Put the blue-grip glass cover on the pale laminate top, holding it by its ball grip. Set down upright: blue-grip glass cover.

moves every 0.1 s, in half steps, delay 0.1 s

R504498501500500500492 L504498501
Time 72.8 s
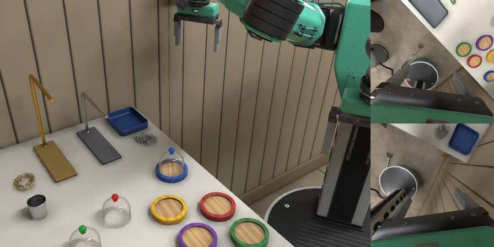C533 R515619538500600500407500536110e549562453 L588618403501600500407501536110e680573398

R501500492
R497504478500500500489
R490508455
R483514429500500500492
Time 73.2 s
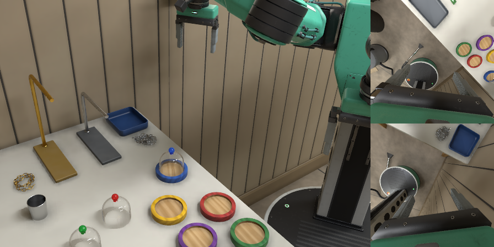C533 R514620533500600500407500536093e553565450 L588618403501600500407501536110e680573398

R481518410
R478520400499500502491
R477520398
R477522398
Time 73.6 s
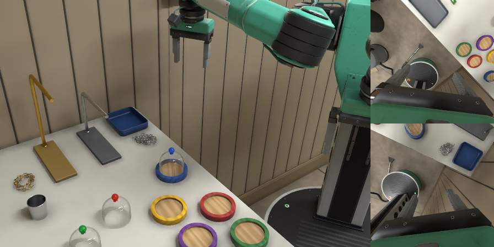C533 R510624516500600500407500536076e563572443 L588618403501600500407501536110e680573398

R483516425e554510482
R493506464e537458502
Re526418517
Re521410526
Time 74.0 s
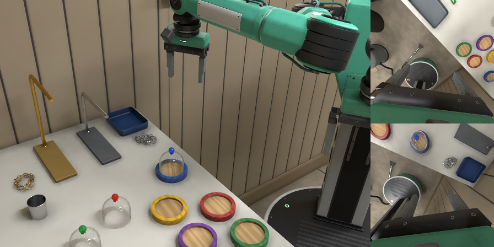C533 R507628503500600500407500536076e574573440 L588618403501600500407501536110e680573398

Re517412531
R501498503e517416533
Re515418539
Re513420542
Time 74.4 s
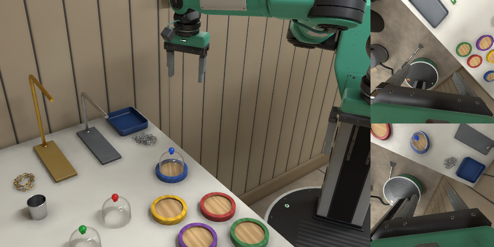C533 R507628503500600500407500536076e578554446 L588618403501600500407501536110e680573398

R501496503e510424545
Re507426551
Re505430554
R502498501499500502492e505434556
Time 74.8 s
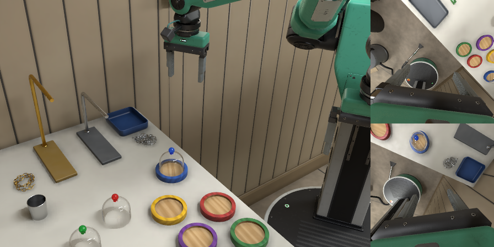C533 R507627503500600500407500536076e579534460 L588618403501600500407501536110e680573398

R495504471e506456540
R485512430500500500491e508496501
R477520402e511530468
R475524395500500500492e509544459
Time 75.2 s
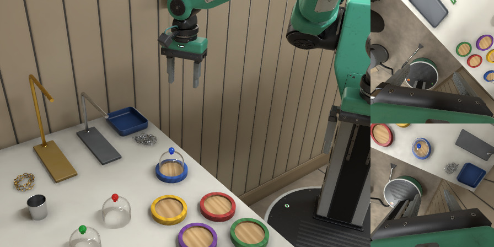C533 R504630491500600500407500536059e581531462 L588618403501600500407501536110e680573398

R477528398e504546461
R478532400499500502494e500548462
R479544409
R481554418
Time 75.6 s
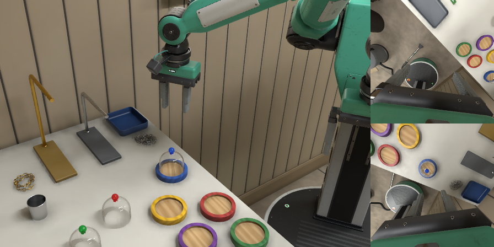C533 R500638470500600501407500536045e581540454 L588618403501600500407501536110e680573398

R485560436
R490558459
R495546482e478526489
R500532494
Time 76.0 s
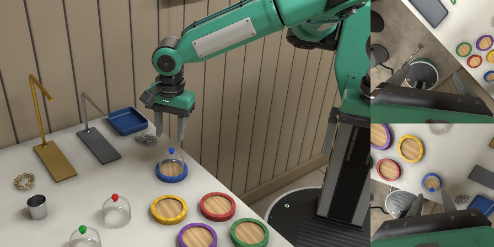C533 R497649461500600501407500536045e579548450 L588618403501600500407501536110e680573398

R502516501
hold
hold
R502498501
hold
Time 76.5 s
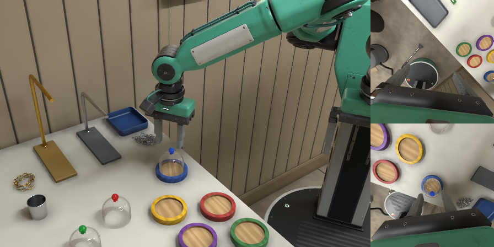C533 R497652460500600500407500536045e577549449 L588618403501600500407501536110e680573398

hold
hold
R504496501
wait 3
R506506508
R508516513
R508528513
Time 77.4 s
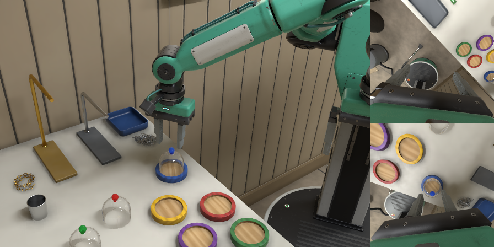C533 R498653461500600500407500536045e577549449 L588618403501600500407501536110e680573398

R506534508
R503528503
R501518503
R502506501498498499500
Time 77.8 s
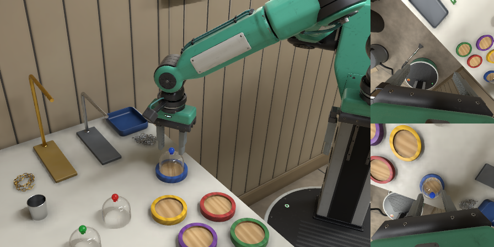C533 R498659463500600500407499536045e575552448 L588618403501600500407501536110e680573398

hold
R502498501500500500500
R504498501500500500460
R504498501500500500460
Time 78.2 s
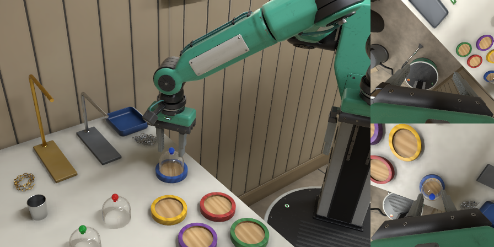C533 R498660463500600500407500536045e574552448 L588618403501600500407501536110e680573398

R502496501500500500467
hold
hold
R503492503
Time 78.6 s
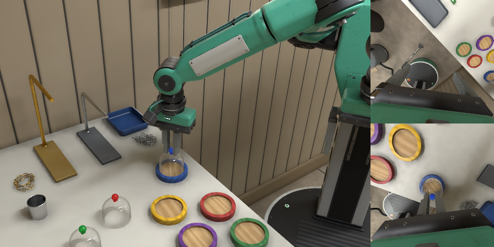C533 R498660462500600500407500536014e574552448 L588618403501600500407501536110e680573398

R503482503
R502468501
R502458501
R501462503e510484508
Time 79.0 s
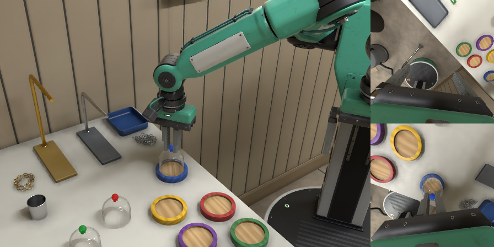C533 R499657463500600500407500535014e575551448 L588618403501600500407501536110e680573398

R504470501e506486506
R504484501
R502492501
hold
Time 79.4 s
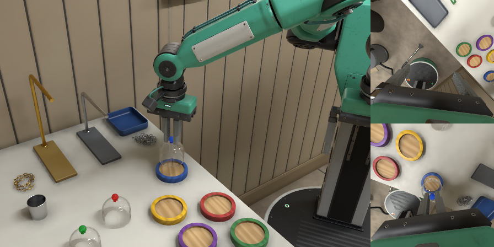C533 R499651463500600500407500535014e577548450 L588618403501600500407501536110e680573398

hold
R489496494
R471496486
R449496477
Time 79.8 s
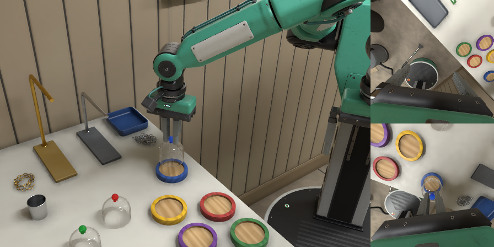C533 R497651462500600500406500535014e575549450 L588618403501600500407501536110e680573398

R432496469
R426496467
R432498469499500502500e446530503
R444510473e451532503
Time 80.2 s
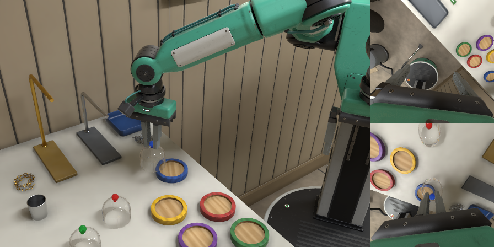C533 R483651455501600500406501535014e565555450 L588618403501600500407501536110e680573398

R456524479e458536499
R475534487e470536496
R489538494e480530496
R499532497e487524496
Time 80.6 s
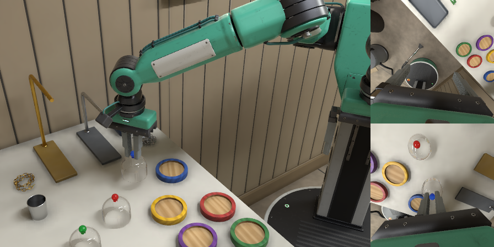C533 R475656451500600500407500535014e559560449 L588618403501600500407501536110e680573398

R502526501
R502516501
R502510501
hold
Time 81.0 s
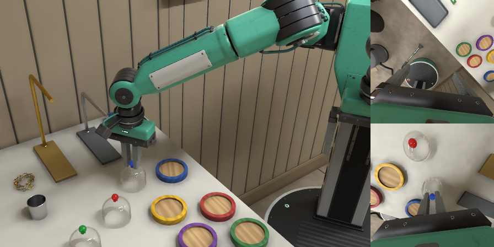C533 R474663450500600500407500536014e557563449 L588618403501600500407501536110e680573398

hold
hold
R504498501500500500531
hold
hold
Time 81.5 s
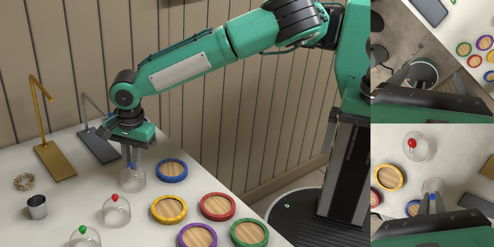C533 R474663450500600500407500536027e557563449 L588618403501600500407501536110e680573398

hold
hold
hold
R501488503
R501472503
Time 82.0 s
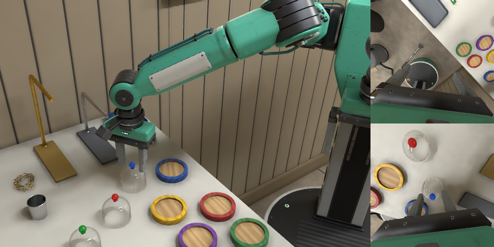C533 R474663450500600500407500535045e557563449 L588618403501600500407501536110e680573398

R504446501
R504420501e516464509
R504416501e515462511
R503434503e510476508
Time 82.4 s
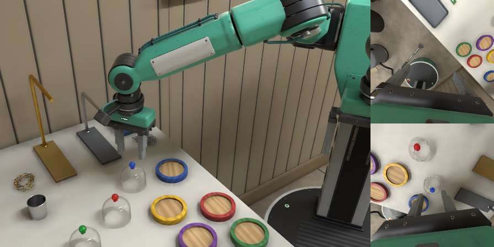C533 R475649450500600500406500535045e560556451 L588618403501600500407501536110e680573398

R501462503e506490502
R502484501
hold
hold
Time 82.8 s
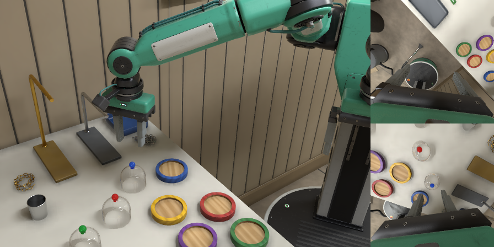C533 R474644450500600500406500535045e561554451 L588618403501600500407501536110e680573398

hold
hold
hold
hold
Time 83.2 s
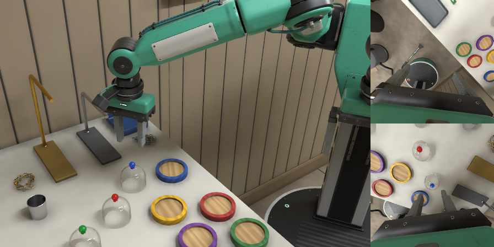C533 R475644450500600500406500535045e561554451 L588618403501600500407501536110e680573398

hold
hold
hold
hold
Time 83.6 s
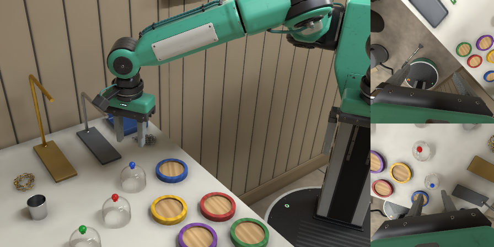C533 R475645450500600500406500535045e561554451 L588618403501600500407501536110e680573398

done
